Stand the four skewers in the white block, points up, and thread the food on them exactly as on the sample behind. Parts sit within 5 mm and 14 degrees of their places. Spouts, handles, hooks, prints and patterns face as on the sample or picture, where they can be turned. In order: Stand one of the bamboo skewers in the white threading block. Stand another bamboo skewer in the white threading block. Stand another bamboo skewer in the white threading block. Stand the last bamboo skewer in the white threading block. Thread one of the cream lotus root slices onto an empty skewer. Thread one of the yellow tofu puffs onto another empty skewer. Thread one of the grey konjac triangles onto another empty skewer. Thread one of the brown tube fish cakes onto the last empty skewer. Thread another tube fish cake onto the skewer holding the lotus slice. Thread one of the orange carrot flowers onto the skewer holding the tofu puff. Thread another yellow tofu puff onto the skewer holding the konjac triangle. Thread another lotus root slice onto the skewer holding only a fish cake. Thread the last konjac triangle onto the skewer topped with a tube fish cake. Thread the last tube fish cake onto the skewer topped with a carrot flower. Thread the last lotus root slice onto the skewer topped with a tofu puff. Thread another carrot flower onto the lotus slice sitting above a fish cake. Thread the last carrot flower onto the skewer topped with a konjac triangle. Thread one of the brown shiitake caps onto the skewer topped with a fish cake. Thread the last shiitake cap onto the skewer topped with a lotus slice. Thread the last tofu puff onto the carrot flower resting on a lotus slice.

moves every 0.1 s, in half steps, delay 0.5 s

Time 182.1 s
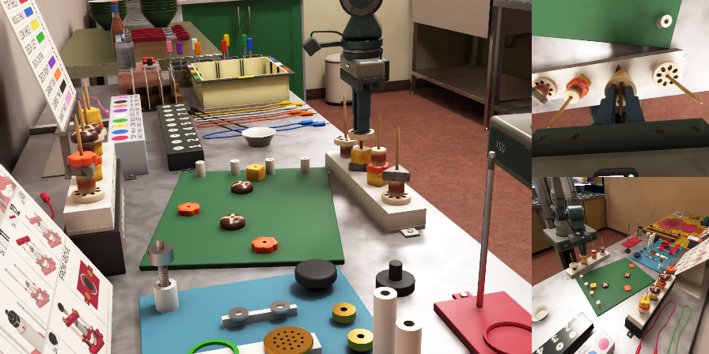C520 R538577514500600500486500599013e594450504

R502522501
hold
hold
hold
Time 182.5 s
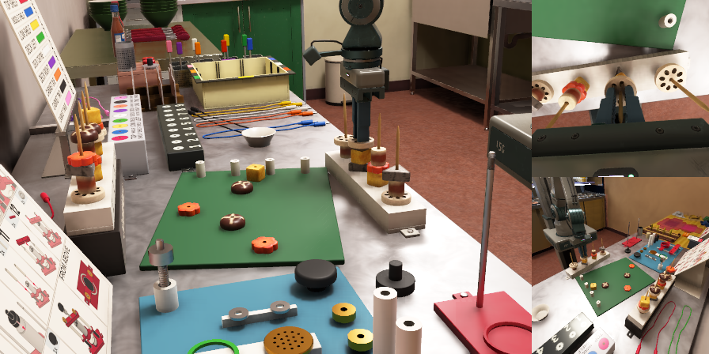C520 R538580514500600500485499599013e591451504

R500500500
R496488499498500499536
R474484497
R454488490
R439500470500504500500
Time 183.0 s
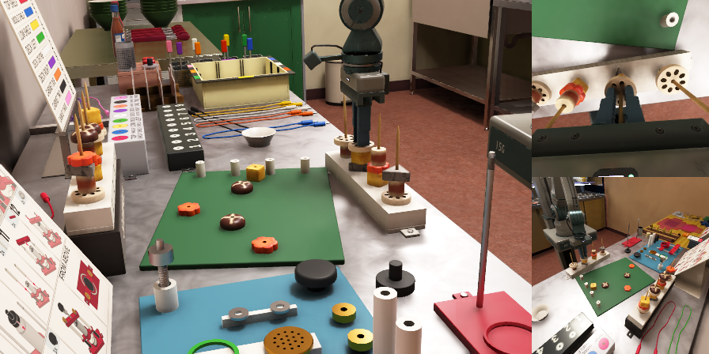C520 R538581514500600500485500599013e590451504

R434506448500508500500
R436512427500510500500e459530453
R442518413502514501500
R448520406502516501500
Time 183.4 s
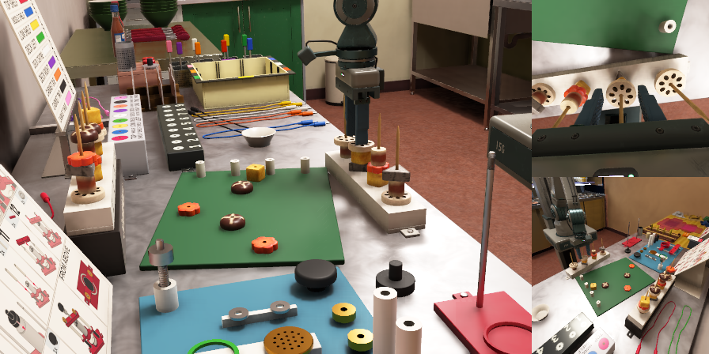C520 R533578513500600500485500599049e589452503

R448518406500516500500
R448518406500518500500
R447518404499518502500
R448518406499518502500
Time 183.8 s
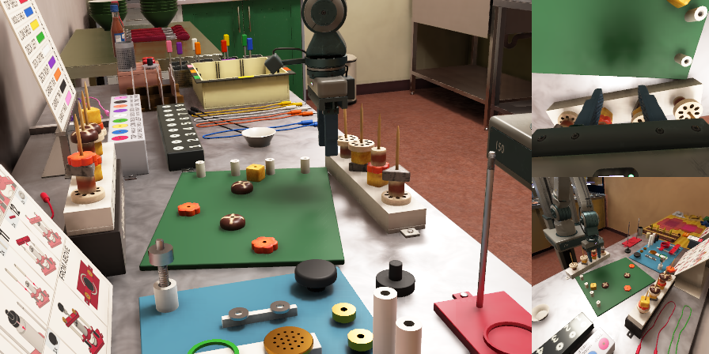C520 R519581498500600500493500600049e580458494

R449520408500516500500
R450520410500512500500
R453518415499510502500
R465512435499508502500
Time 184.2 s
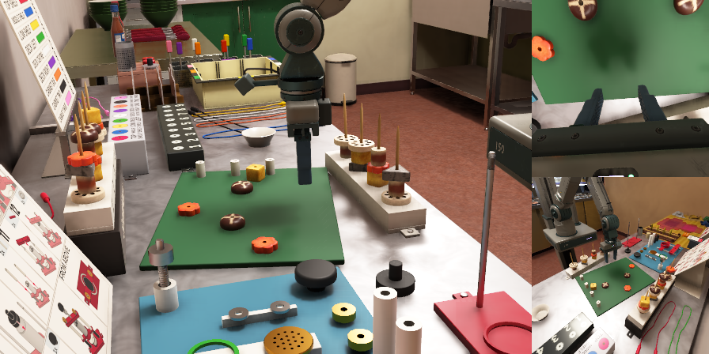C520 R508585477500600500506500600049e573467482

R478508458
R488504480
hold
hold
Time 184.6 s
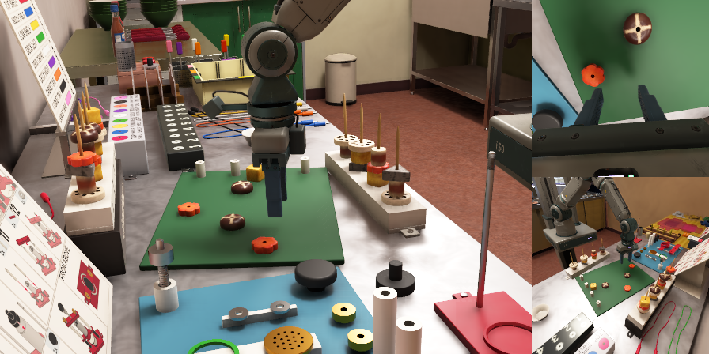C520 R497589458500600500517499599049e567478471

hold
hold
R500510500500498500494
R500520500
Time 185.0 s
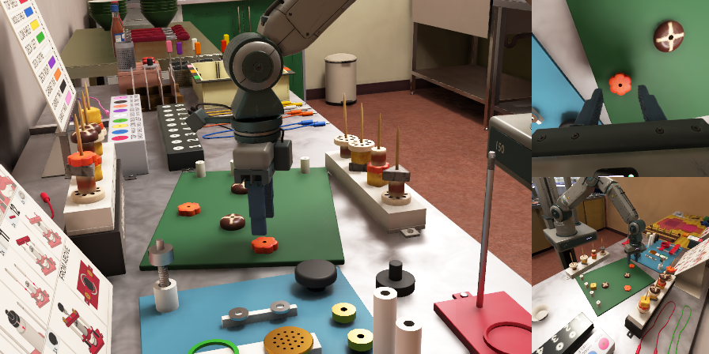C520 R494590452500600500518500598049e565482469

R499530502
R499534502
R500532500
R502524501
R502512501
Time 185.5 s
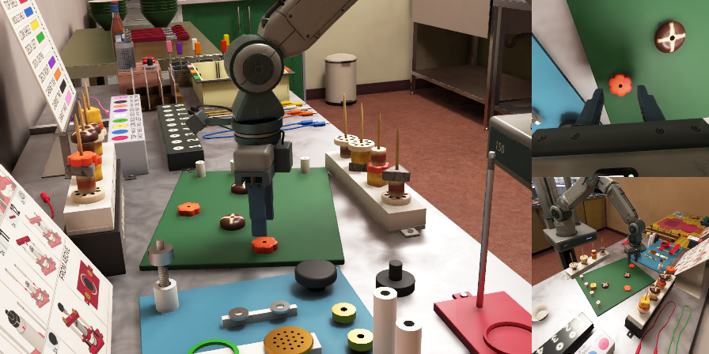C520 R494592452500600500517500598043e564483468

hold
hold
R500500500500500500491
hold
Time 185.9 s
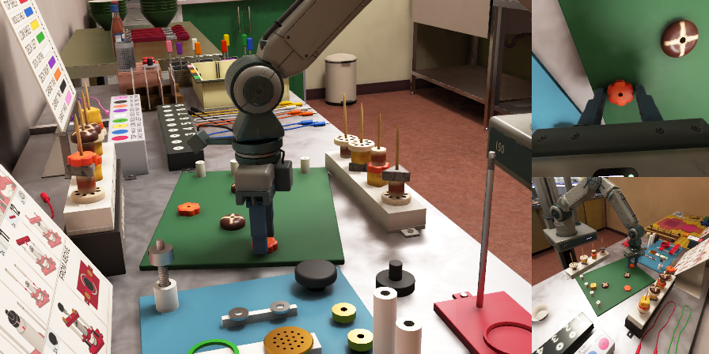C520 R494598452500600500517500598043e562487468

hold
hold
hold
R500500500500500500497
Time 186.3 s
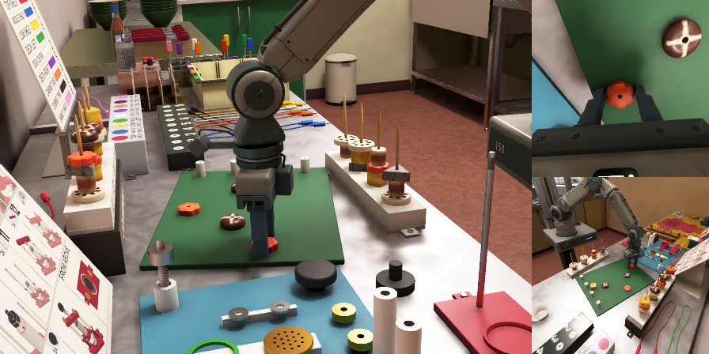C520 R494599452500600500517500598035e562487468

R500500500500500500490
hold
R500500500500500500504
hold
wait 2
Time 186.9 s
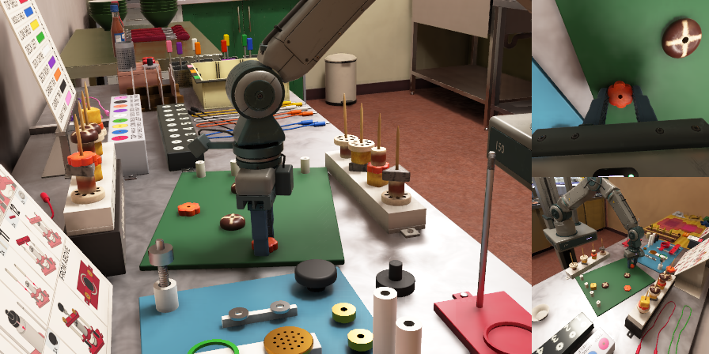C520 R494599452500600500517500598031e562487468

R500484500
R500468503
R502450510
R508440519500498500500
R518440544500494500500
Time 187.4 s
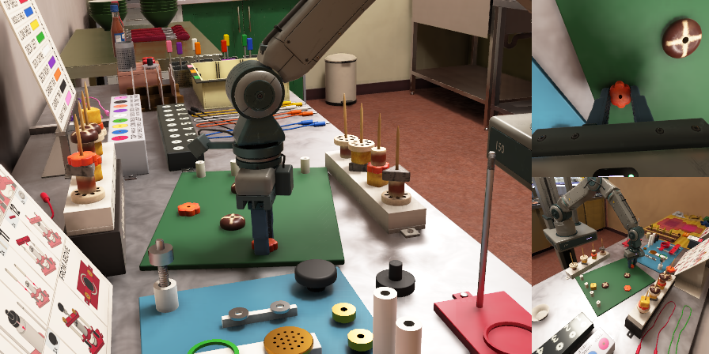C520 R494599452500600500517500598027e562487468

R531448567500492500500
R536456582498490499500
R538462586498488499500
R538466589500486500500
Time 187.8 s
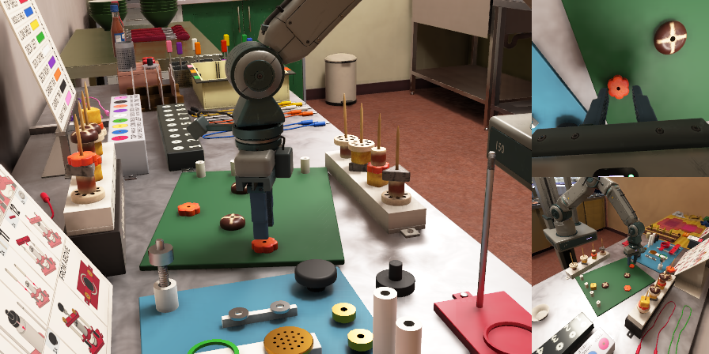C520 R494589454500600500517500599033e566481470

R538466589501486498500
R537466587501486498500
R537466587500484500500
R540466587500484500500
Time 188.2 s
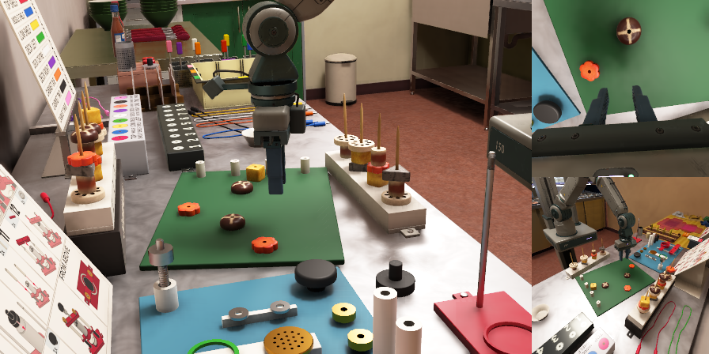C520 R502579471500600499509501600033e572469480

R540464587501484498500
R537466587501486498500
R537466587500486500500
R537466587500488500500
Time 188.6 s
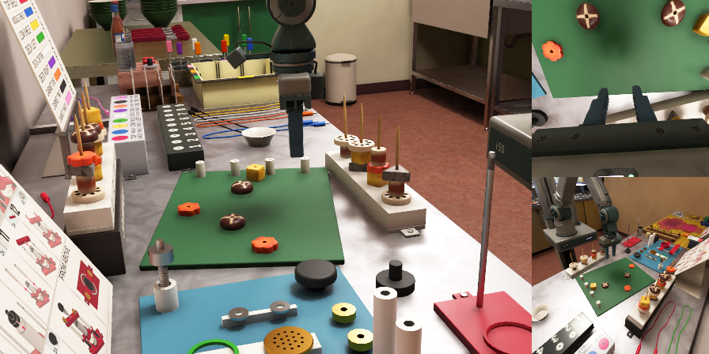C520 R511571492500600499496501600033e580459491

R538466586500490500500
R535470583500490500500
R533476576501492498500
R527486559501496498500
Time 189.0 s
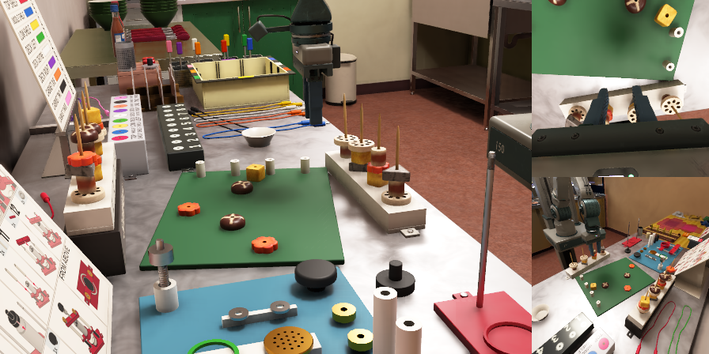C520 R519564509500600499487500599033e589453501

R517492540
R508498519
hold
R500500500
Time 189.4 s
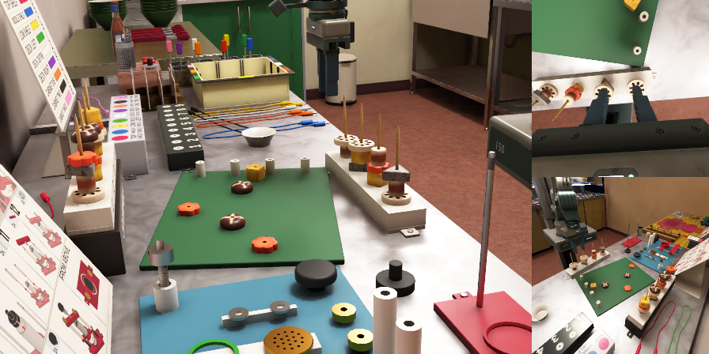C520 R527558527500600500479501598033e596449508

hold
R498500499500500500515
R486506491500502500500
R473514483500504500500
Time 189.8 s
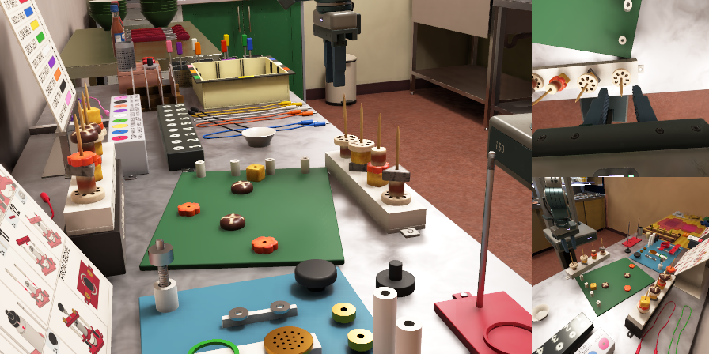C520 R529557532500600500479500598033e598448509

R453524469500506500500
R435532457500510500500
R423538449500514500500
R420540447500518500500e429544467
R420540447500520500500
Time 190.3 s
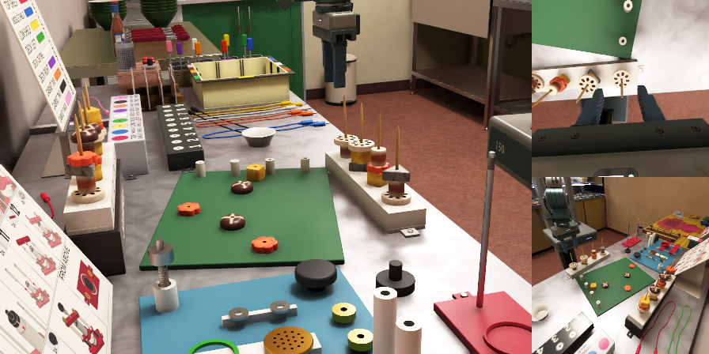C520 R527558531500600500480500598048e595449509

R420540447502520501500
R418540448500520503500
R418540448499520502500
R418540448499520502500
